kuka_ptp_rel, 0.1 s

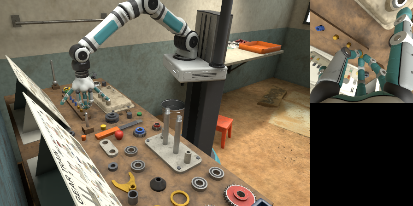R joints -23 49 76 0 55 -70, 654 256 67, -1 0 -100, -6 100 0, 7, tips 0 -12 145, 105 -34 136, 7 9 146, -7 8 146, -106 -34 135. Torso joints 652. Base. Camera 588 1258 572, -24 -86 -45, -97 25 4

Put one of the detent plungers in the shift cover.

PTP_REL {A1 0.28, A2 -3.80, A3 5.31, A4 0.00, A5 -1.49, A6 -0.29}
GRIP(0.0)
SET_middle({middle_x -1.0, middle_y -1.1, middle_z -0.6})
SET_little({little_x 1.1, little_y 0.4, little_z 0.9})
